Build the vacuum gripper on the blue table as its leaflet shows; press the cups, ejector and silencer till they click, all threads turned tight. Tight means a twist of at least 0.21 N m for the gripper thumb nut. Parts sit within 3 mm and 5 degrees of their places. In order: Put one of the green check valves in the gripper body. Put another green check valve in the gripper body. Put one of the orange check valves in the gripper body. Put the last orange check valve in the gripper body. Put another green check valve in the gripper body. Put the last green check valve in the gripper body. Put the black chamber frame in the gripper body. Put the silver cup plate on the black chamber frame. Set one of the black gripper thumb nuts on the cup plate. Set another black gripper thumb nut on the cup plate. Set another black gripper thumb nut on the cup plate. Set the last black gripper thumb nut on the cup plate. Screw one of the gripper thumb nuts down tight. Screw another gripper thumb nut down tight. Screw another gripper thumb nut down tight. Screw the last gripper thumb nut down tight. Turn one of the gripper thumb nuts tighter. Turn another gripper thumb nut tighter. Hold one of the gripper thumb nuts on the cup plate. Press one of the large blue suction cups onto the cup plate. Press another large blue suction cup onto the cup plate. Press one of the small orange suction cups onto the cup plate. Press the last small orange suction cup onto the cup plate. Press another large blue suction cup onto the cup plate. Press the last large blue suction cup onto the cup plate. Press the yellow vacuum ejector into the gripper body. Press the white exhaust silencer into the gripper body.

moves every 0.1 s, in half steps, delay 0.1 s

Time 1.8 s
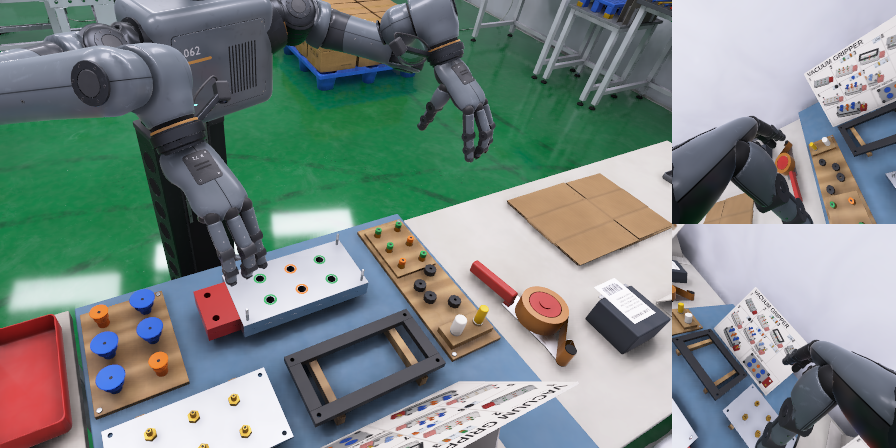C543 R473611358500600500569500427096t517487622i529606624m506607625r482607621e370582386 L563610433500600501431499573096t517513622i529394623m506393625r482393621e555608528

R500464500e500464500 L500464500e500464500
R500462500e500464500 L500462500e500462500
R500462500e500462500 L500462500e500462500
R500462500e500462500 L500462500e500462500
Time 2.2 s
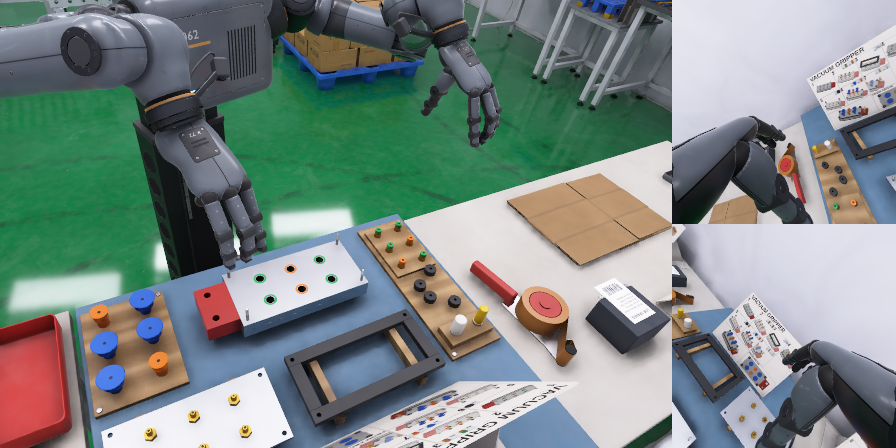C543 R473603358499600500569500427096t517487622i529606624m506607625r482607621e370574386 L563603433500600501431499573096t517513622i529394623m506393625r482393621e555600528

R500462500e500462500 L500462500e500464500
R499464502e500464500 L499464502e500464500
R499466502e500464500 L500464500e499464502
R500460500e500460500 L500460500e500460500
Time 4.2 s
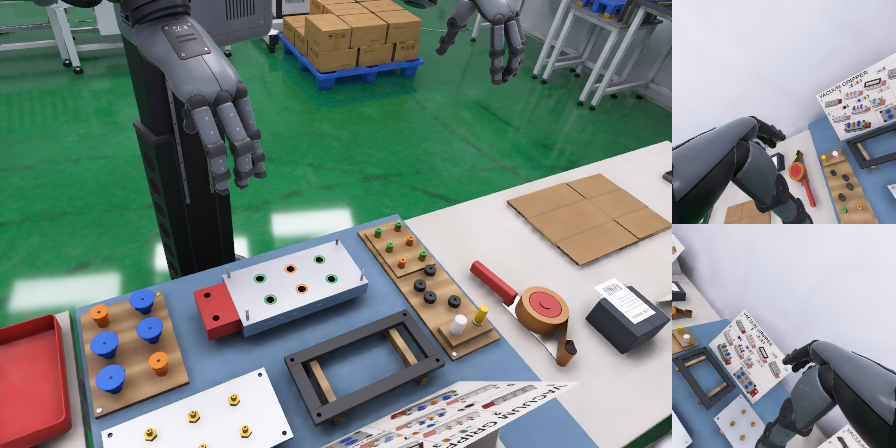C543 R473575358499600500569500427096t517487622i529606623m506607625r482607621e370546386 L563575432500600501431499573096t517513622i529394623m506393625r482393621e555573528

B518500471
R499502493 B529499453
L504504484 B536498441
B539498436
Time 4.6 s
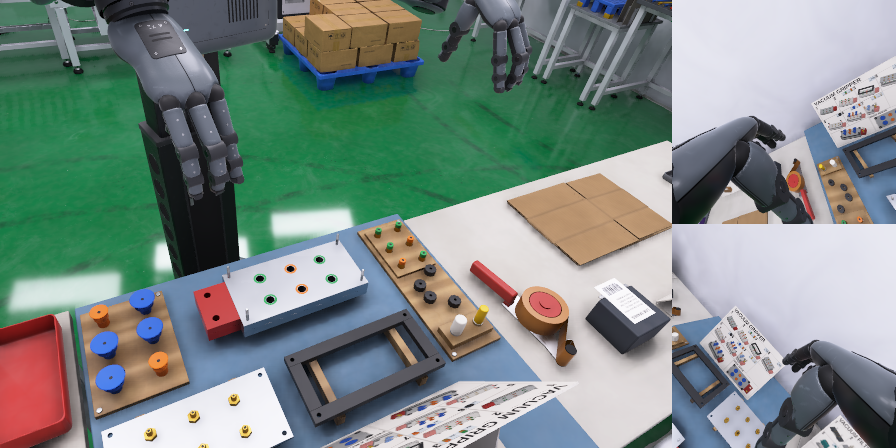C543 R464574349499600499561500421096t517487622i529606623m506607625r482607621e363546386 L561575415500600500439500579096t517513622i529394623m506393625r482393621e564573505

B538498440
B532498450
B522499466
B510500486
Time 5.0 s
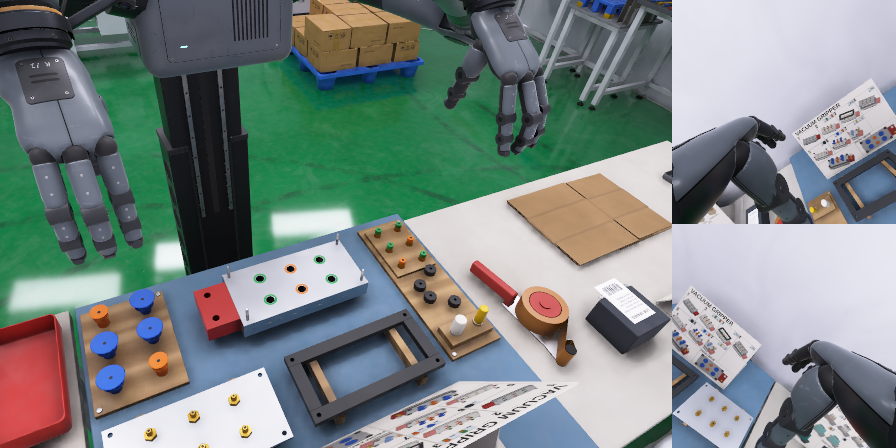C543 R447576330499600501547501412096t517487622i529606623m506607625r482607621e354546387 L553576378500600501453499588096t517513622i529394623m506393625r482393621e571573473

R503494515 L502494517
hold
hold
hold
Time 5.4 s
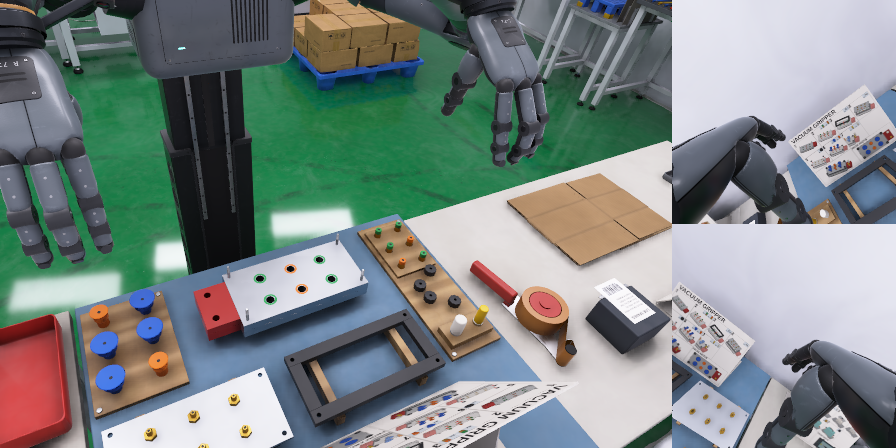C543 R446575332500600500546500411096t517487622i529606623m506607625r482607621e355546386 L553575379500600501454499589096t517513622i529394623m506393625r482393621e572573473

hold
hold
hold
hold
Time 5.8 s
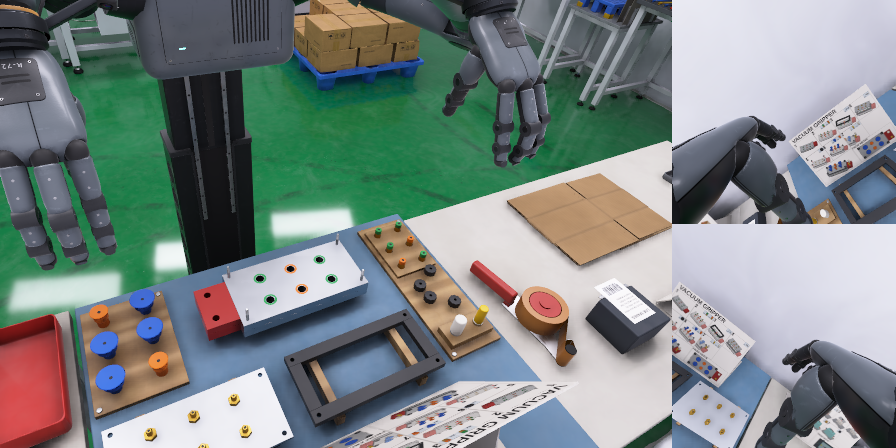C543 R446576330499600500546500411096t517487622i529606623m506607625r482607621e355546386 L553575377500600501454499589096t517513622i529394623m506393625r482393621e572573473

L501500504
hold
R502502499500500498500 L500500498
R506504501505502495500
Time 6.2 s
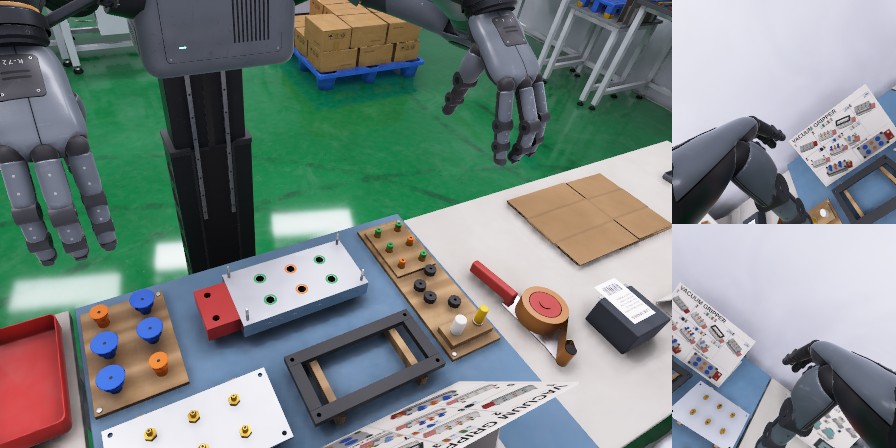C543 R446575331500600500546500411096t517487622i529606623m506607625r482607621e355546386 L553575378500600501454499589096t517513622i529394623m506393625r482393621e572573473

R514506509509506488500
R525508518514508483500
R531510526520512476500e500502500
R540512530526516469500e497496503
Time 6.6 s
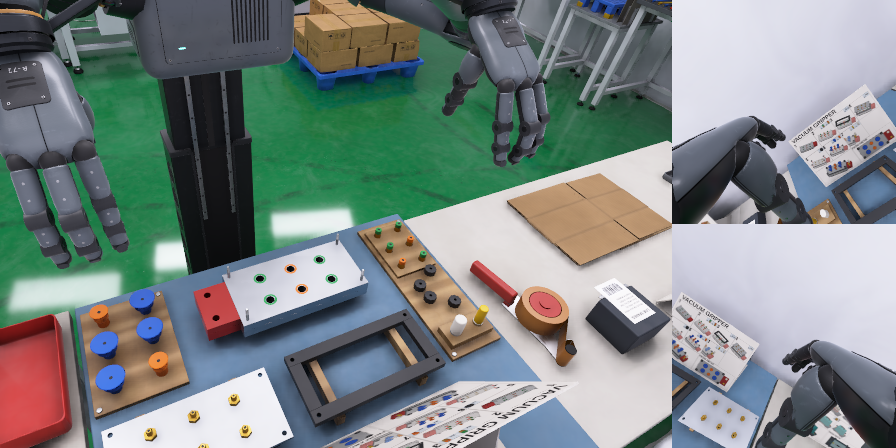C543 R451577334510599508542503409096t517487622i529606623m506607625r482607621e355547386 L553575378500600501454499589096t517513622i529394623m506393625r482393621e572573473

R546512531533520465500e498502501
R550508534540526460500e498510500
R553504535547532456500e498512500
R555498535556536453500e498510500
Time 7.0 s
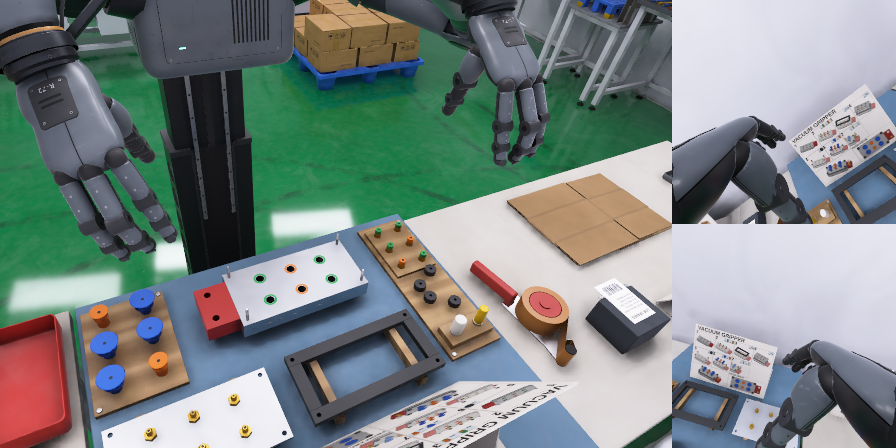C543 R462578342540587528529518406096t517487622i529606623m506607625r482607621e355549386 L553575378500600501454499589096t517513622i529394623m506393625r482393621e572573473

R554494533565540451500e496512501
R551488526573546449500e498512501
R548484515581552451500e498508501
R541482501589558453500e498510501
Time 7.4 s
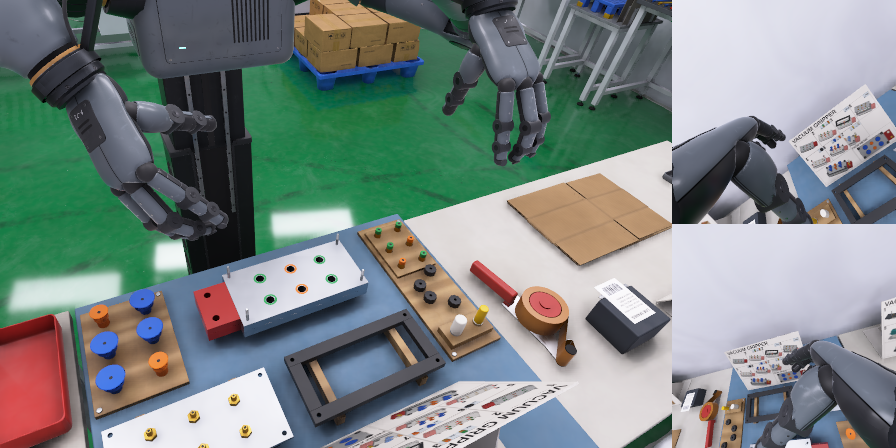C543 R475575348577546544513556418096t517487622i529606623m506607625r482607621e354551386 L553575378500600501454499589096t517513622i529394623m506393625r482393621e572573473

R534484487595562452500e495514503
R525490473603564454500e498518501
R512500458608566457500e498518501
R500514447614568461500e497514503
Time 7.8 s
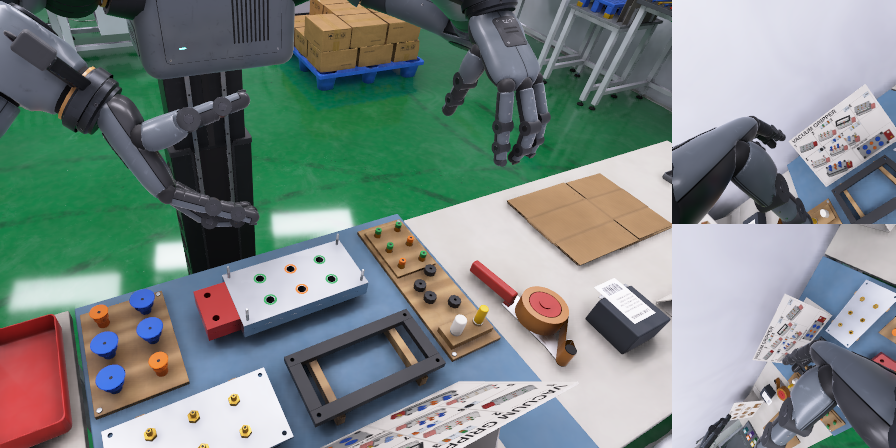C543 R482570343599491514512595471096t517487622i529606623m506607625r482607621e354554386 L553575378500600501454499589096t517513622i529394623m506393625r482393621e572572473

R492530439618570462500e496514501
R480548434620572462500e498516501 Le501498502
R471564432621572464500
R462582436619572464500
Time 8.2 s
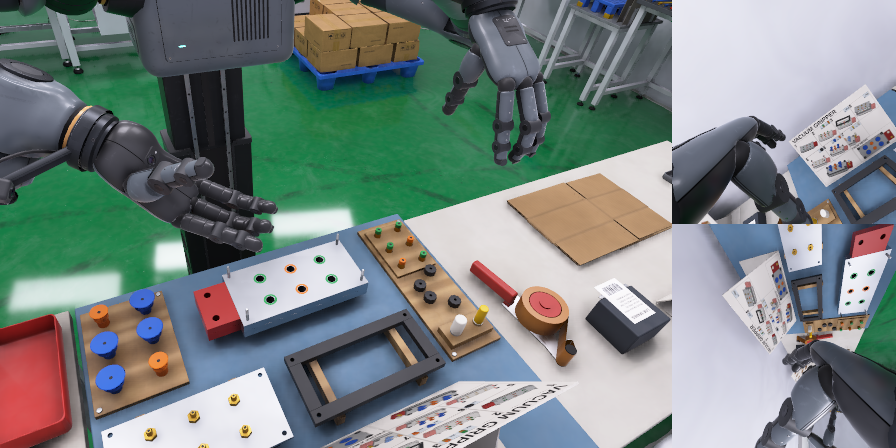C543 R479578327583481447544580541096t517487622i529606623m506607625r482607621e354557386 L553575378500600501454499589096t517513622i529394623m506393625r482393621e572572473

R456594443617576466500
R451608454614576467500
R450614466608576468500
R448620478604576469500
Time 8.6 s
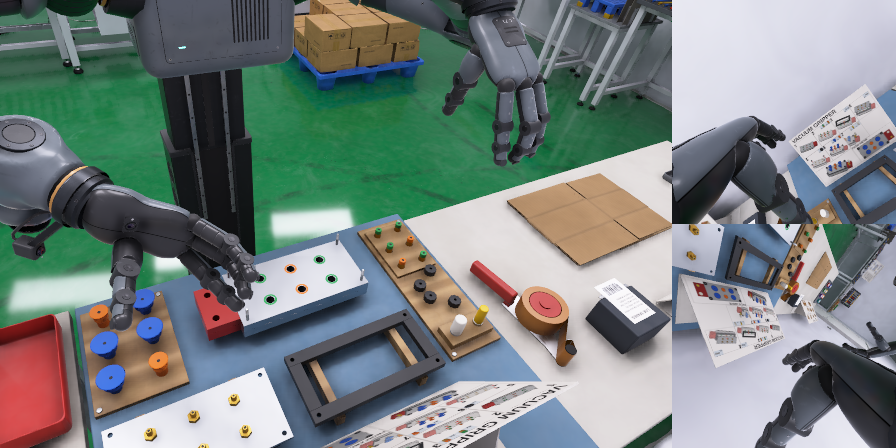C543 R468601314541530414586518548096t517487622i529606623m506607625r482607621e354562386 L553575378500600501454499589096t517513622i529394623m506393625r482393621e572572473

R449616490597574473500e505518497
R451614501588572475500e505516497
R454608512581570480500
R458600521572566484500
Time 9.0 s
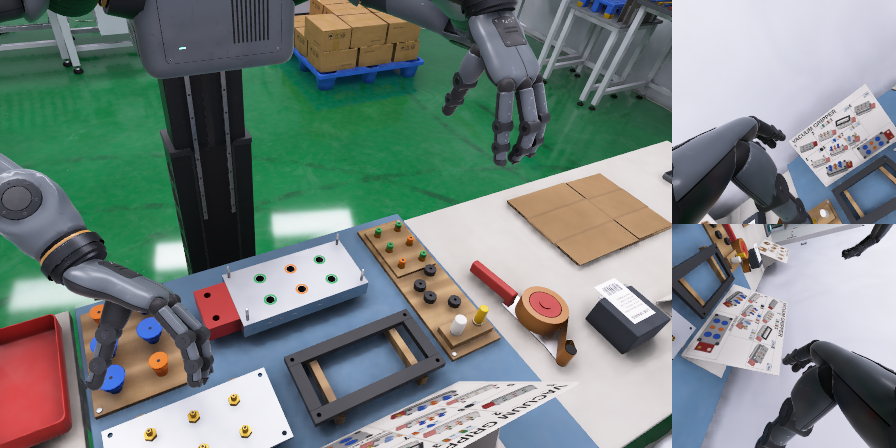C543 R455628313510579440598482493096t517487622i529606623m506607625r482607621e355566386 L553575378500600501454499589096t517513622i529394623m506393625r482393621e572572473

R463590526563562486500e504518499
R467578527556556490500
R471566526546548494500
R476554525538540496500
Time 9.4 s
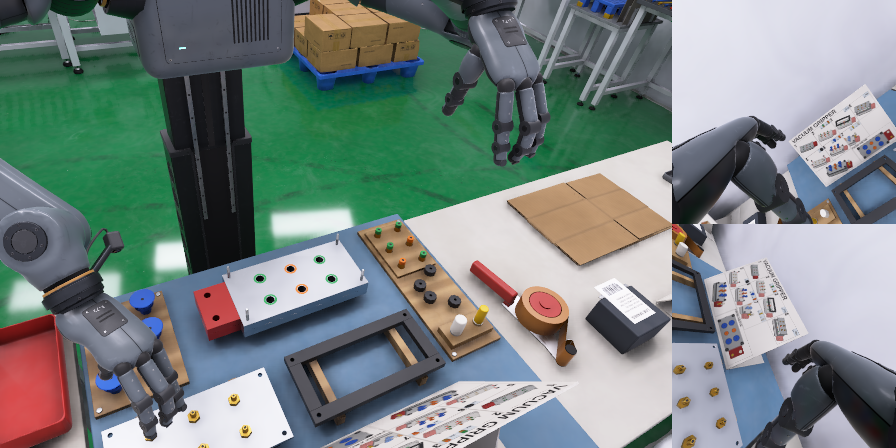C543 R447648320500598479582488444096t517487622i529606623m506607625r482607621e356570386 L553575378500600501454499589096t517513622i529394623m506393625r482393621e572572473

R480542522528532496500
R488530518519522498500e502504499
R491518512512514501500
R497506503
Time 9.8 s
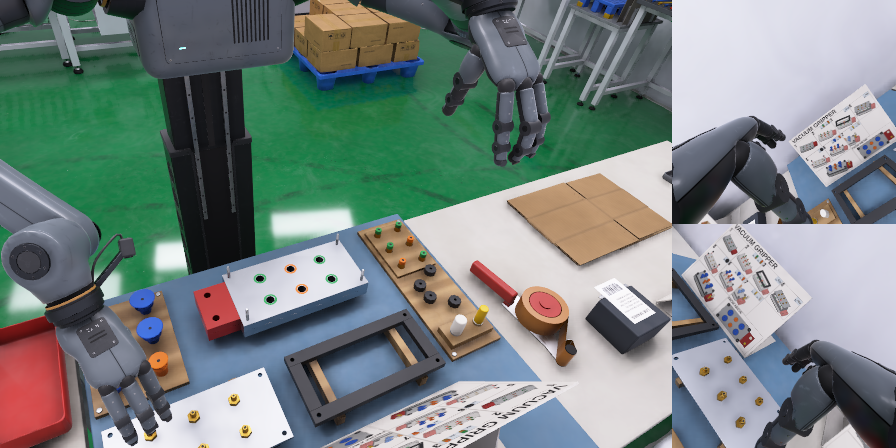C543 R443656326500600499568499427096t517487622i529606623m506607625r482607621e356571386 L553575378500600501454499589096t517513622i529394623m506393625r482393621e572572473

R500502502 L500500500
R500500500500500500500
hold
hold
hold
